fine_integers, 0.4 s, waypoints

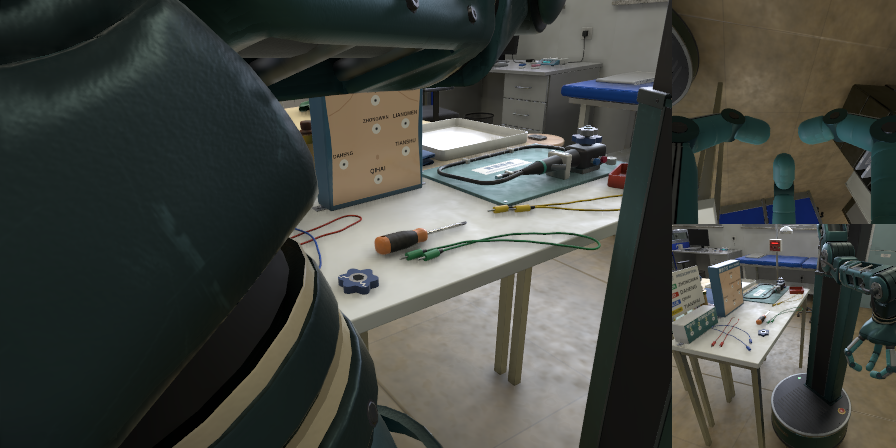R 299 427 129, 29 6 -96, 93 20 30, 27, tips 0 -22 137, 19 11 137, -19 11 137. Base. Camera 231 481 348, 11 -92 -39, -99 -8 -7
29872,42721,12901,18409,22820,3454,2726,0,-2164,13667,1912,1104,13669,-1913,1104,13668,0,0,0

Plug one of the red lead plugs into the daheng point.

37648,30281,10540,16047,23451,5297,2710,0,-2217,13678,1877,1072,13692,-1879,1073,13693,2,0,3
